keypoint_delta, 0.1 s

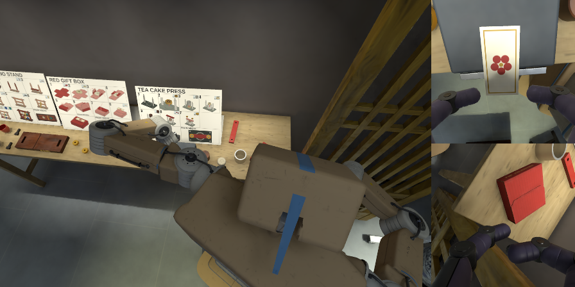R 275 1000 403, -26 84 48, -41 -55 73, 0, tips 0 0 146, 0 11 108. L -234 1060 473, 0 100 0, 98 0 -18, 47, tips 0 32 130, 0 -31 131. Base. Camera 1148, -5 88 48, 100 5 0

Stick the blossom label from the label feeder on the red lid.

R500500500500500500500500500t500499501i500500500 L499503499504499499496499502t500500500i500500500 B500500500
